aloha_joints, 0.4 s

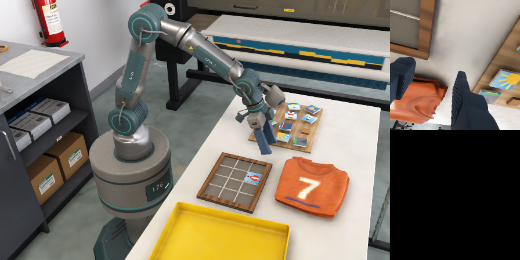R joints -20 14 110 5 33 2, 557 204 73, 35 18 -92, -27 96 8, 55. Torso joints 17. Base. Camera 1067 -803 915, -53 62 -58, 78 63 -4
[-0.350, 0.236, 1.925, 0.084, 0.582, 0.033, 0.61, 0.017, 0.000, 0.000, 0.000]

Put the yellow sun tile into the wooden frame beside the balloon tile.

[-0.541, 0.314, 1.818, 0.003, 0.610, 0.282, 0.61, 0.017, 0.000, 0.000, 0.000]
